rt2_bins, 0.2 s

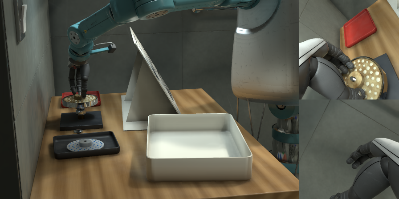R 402 -229 50, 54 1 -84, 78 -38 50, 70, tips 15 4 125, 21 89 125, 4 90 125. L 411 539 104, 0 0 -100, -97 25 0, 45, tips 15 -17 124, 21 -77 126, 4 -77 126. Base. Camera -837 1308 465, 74 -62 -26, -65 -76 -2

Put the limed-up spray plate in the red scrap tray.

0 128 128 128 128 128 128 70 128 128 128 128 128 128 128 128 128 128 128 121 128 129 128 135 128 128 128 128 128 128 128 128 128 128 128 128
